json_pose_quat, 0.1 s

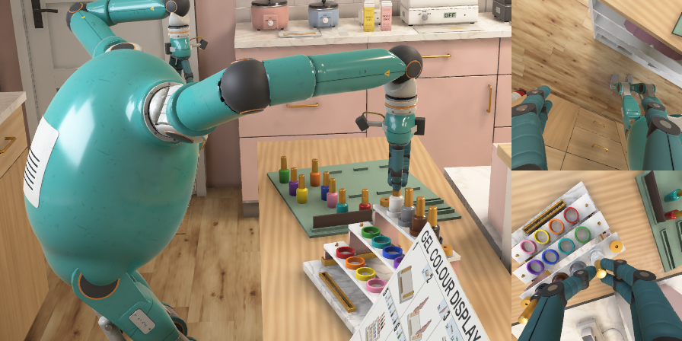R 387 -542 202, 3 8 -100, 62 78 8, 4, tips 0 -9 146, 12 13 147, -12 12 146. L 265 349 218, 0 0 -100, 0 -100 0, 126, tips 0 75 145, 12 -74 147, -12 -74 147. Base. Camera -430 -1718 750, 38 86 -34, 91 -42 -4
{"right": {"position": [0.387, -0.542, 0.202], "rotation": [0.001, 0.326, 0.945, 0.040], "gripper": 0.004, "thumb": [0.000, -0.009, 0.146], "index": [0.012, 0.013, 0.147], "middle": [-0.012, 0.012, 0.146]}, "left": {"position": [0.265, 0.349, 0.218], "rotation": [0.001, 1.000, 0.000, 0.000], "gripper": 0.126, "thumb": [0.000, 0.075, 0.145], "index": [0.012, -0.074, 0.147], "middle": [-0.012, -0.074, 0.147]}, "base": [0.000, 0.000, 0.000]}

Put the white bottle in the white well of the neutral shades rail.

{"right": {"position": [0.387, -0.542, 0.200], "rotation": [0.002, 0.326, 0.944, 0.040], "gripper": 0.000, "thumb": [0.000, 0.001, 0.142], "index": [0.012, 0.003, 0.143], "middle": [-0.012, 0.006, 0.144]}}
